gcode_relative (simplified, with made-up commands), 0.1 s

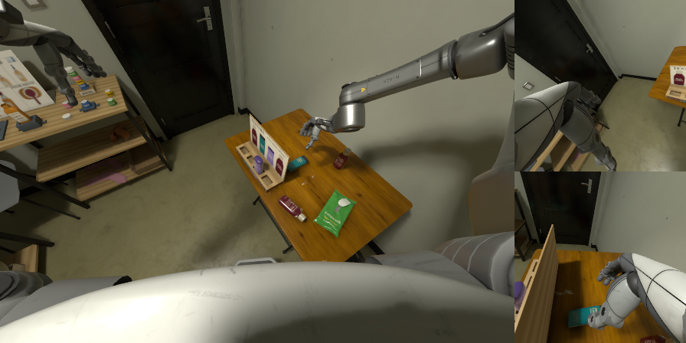R 638 -254 212, -4 32 -95, 100 -5 -6, 66, tips 12 10 134, 25 92 136, 6 92 136, -11 93 132. L 565 385 530, 0 0 -100, -100 0 0, 104, tips 9 10 133, 25 -112 135, 6 -113 135, -11 -113 131. Base. Camera 125 -6 768, 54 -4 -84, -7 -100 0

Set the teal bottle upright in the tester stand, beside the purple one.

T1 G91 G1 X3.1 Y-4.1 Z-19.0 A0.4 B0.1 C3.9 S66.4
T2 G91 G1 X0.3 Y0.3 Z-0.2
